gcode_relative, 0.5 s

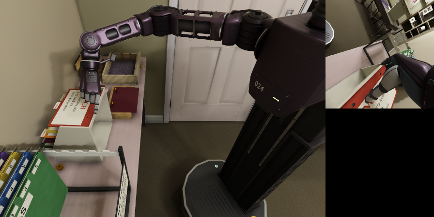R 575 -308 992, 21 -10 -97, 15 99 -7, 61, tips 13 -11 103, 13 89 104, 5 36 63, -9 34 56, -18 33 50. Base. Camera 572 249 1466, -31 -64 -70, -91 41 3

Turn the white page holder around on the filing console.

G91 G1 X-1.3 Y0.9 Z0.6 A0.1 B0.5 C-0.2 S60.2
